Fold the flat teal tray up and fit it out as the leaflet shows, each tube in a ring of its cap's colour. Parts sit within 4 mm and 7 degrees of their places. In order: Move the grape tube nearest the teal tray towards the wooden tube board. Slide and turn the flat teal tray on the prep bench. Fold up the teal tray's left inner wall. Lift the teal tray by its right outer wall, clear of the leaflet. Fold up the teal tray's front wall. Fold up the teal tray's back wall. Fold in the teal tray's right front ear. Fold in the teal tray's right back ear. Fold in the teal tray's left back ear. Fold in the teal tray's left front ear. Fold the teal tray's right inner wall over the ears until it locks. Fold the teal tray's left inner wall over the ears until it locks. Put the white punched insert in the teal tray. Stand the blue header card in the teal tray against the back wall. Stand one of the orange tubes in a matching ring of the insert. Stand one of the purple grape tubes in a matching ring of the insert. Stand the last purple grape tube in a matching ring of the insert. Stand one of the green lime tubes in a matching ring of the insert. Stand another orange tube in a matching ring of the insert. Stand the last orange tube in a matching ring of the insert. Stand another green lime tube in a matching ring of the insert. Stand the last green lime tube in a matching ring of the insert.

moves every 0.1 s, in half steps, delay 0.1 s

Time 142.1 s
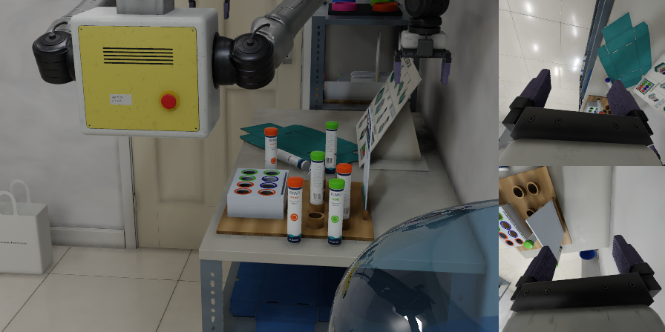C520 R598591639500600500599500488094e555532708 L468576799500600500599500488094e408544745

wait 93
R490498496484506499500 L484506499500508500500
R482496491469510497500 L467512501500516500500
R478492494463510496500 L450518504500524500500
R483486494462508493500 L442522502498528499500
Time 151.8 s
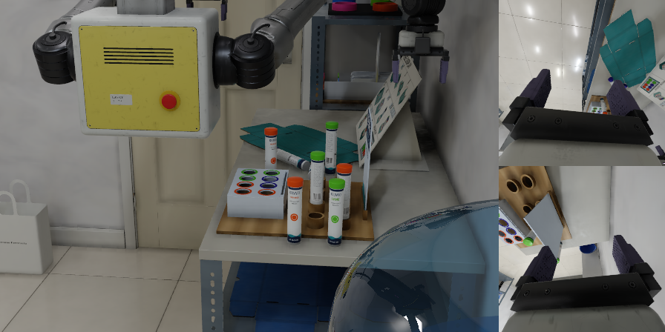C520 R595591638501599485599497484094e552540716 L464577799500600500598500480094e400544747

R484478495463506491500 L441524501498530499500
R485472498463504491500 L438522502498530499500e432504507
R485468502462502493500 L440524503498530499500e436506505
R482466506461502495500 L442526502498530499500e440508503
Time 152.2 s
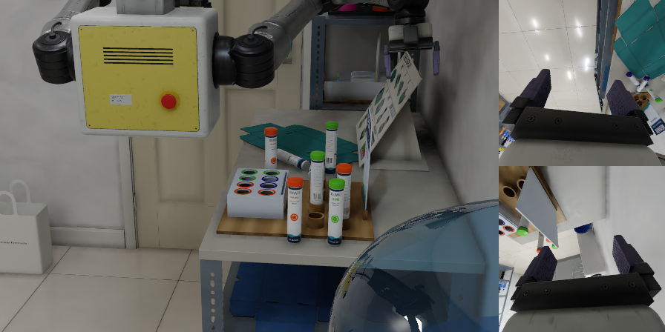C520 R592585637506591458597486482094e545552727 L450583799501600499591499459094e385546749

R479462508462504493500 L443528500498532499500e441516504
R478460510462506493500 L444530499498532499500e442518502
R474458512462506493500 L446534500500530500500
R472456515462508493500 L450534502500530500500
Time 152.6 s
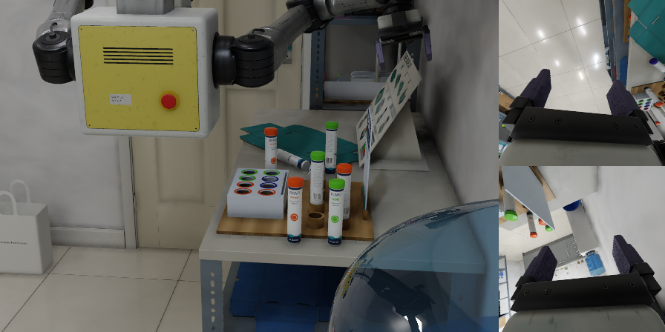C520 R587577639508575434596476485094e537568734 L438589800501600498579498438094e373549750

R468454518463510491500 L452536501498530499500
R464452520463510491500 L453540499498530499494
R461450521463510491500 L454542498498530499500
R459448524463510491500 L456544499500530500489
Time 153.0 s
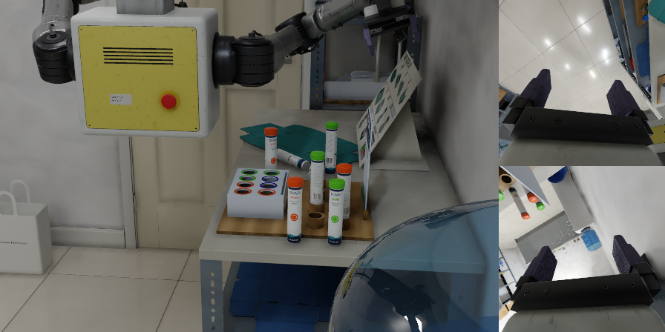C520 R580567643507553415593466487094e531585737 L428597800501600497563497422094e363555750

R455444526464512490500 L459548498500530500500e463522496
R453442530464512490500 L462550497498530499492e465522495
R449442532464512490500 L462552497498530499500e467528496
R445440532464512490500 L463554498500530500495e470528495
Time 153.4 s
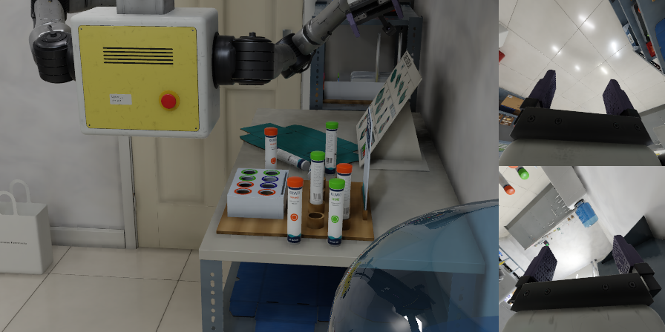C520 R570554649503528404589456490094e527599737 L419608799501600496543496410077e355560749

R441438534464512490500 L467556496500530500500
R439438538462512488500 L470558495498530499495
R434436542462514488500e497544486 L470560495498532499500
R430434544464514490500 L470560495500532500495
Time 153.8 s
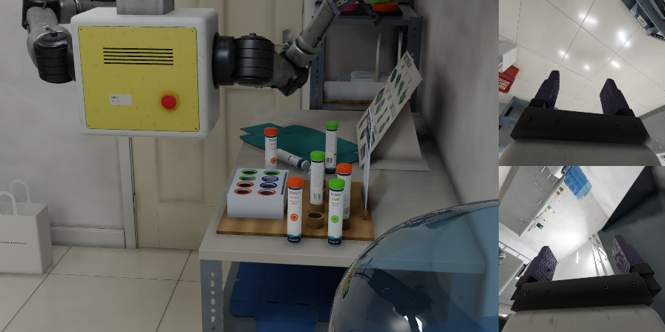C520 R557541658496501400584446496094e525610734 L412620799501600495521495402067e349567748

R427434546463514491500 L472560497500530500500
R424436547463514491500 L474558496498528499500
R420436549463514491500 L479546496498522499500
R418438553465514492500 L482532498500516500500
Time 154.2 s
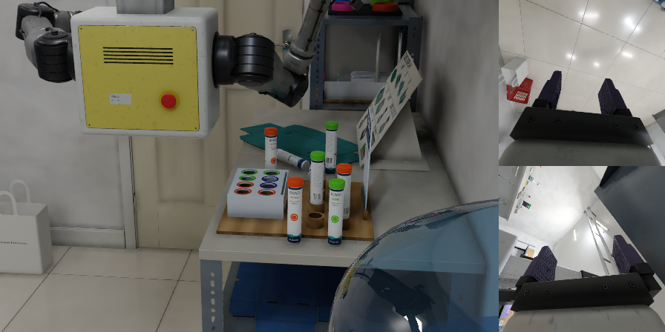C520 R541527668485475404580440503094e526616731 L406633798500600495499495400062e345574747

R416440556465514492500 L491516499
R413442557464516494500 L497506501500502500497
R411446560464516494500e508504495
R408450561464518494500e506502499
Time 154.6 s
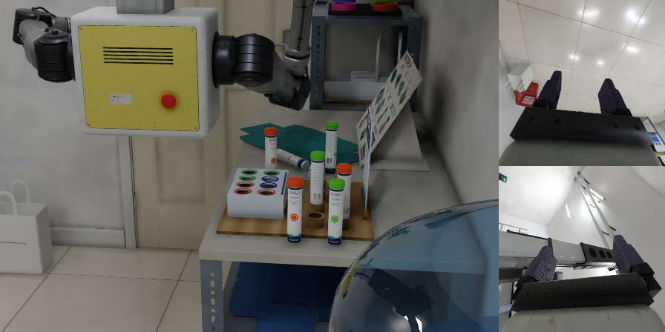C520 R522515680474452416578438511094e528618730 L404636798500600495494495400062e344575747

R409454564463518496500e511500497 L500498500e502492501
R408460565463518496500e514498497
R408468568465520495500e514496497
R408474568465522495500
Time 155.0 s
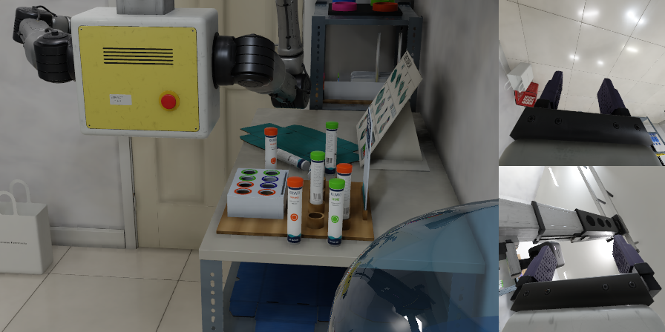C520 R502506694463433435577439519094e529617730 L404636798500600495494495400059e345574747

R412484570465522495500
R414492571465522495500
R415502572466522493500
R417512573468522492500
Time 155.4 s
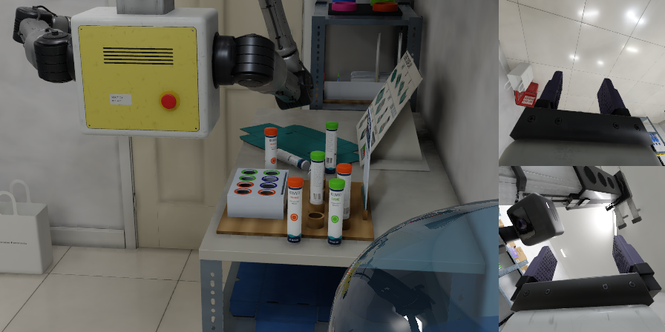C520 R483503710452422460578442522094e532617729 L404636798500600495494495400059e345574747

R421524574467522489500
R426532574467522489500
R431542573468524487500
R435552570470522484500
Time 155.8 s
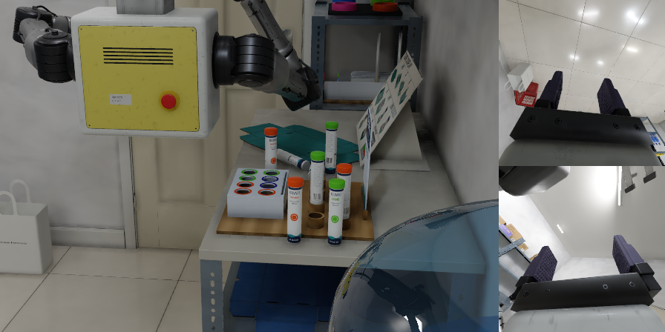C520 R466509726443419488577441524094e537615727 L404636798500600495494495400059e345574747

R439564568471520482500
R443572566469520481500
R448580562470520479500
R453586558471518478500
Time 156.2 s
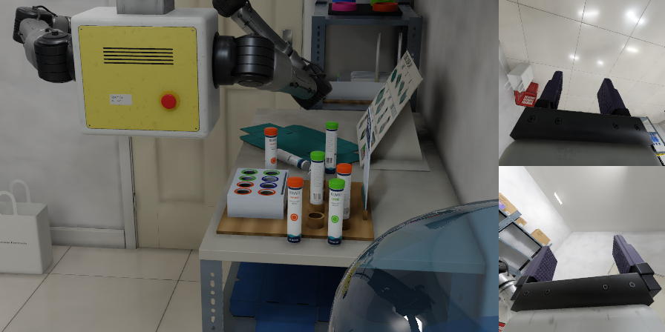C520 R453524740433427514573437526094e544613725 L404636798500600495494495400059e345574747

R457594554471516475500
R461600548471514475500e534470491
R466606543471514475500e529472492
R470608538472512473500e525474494
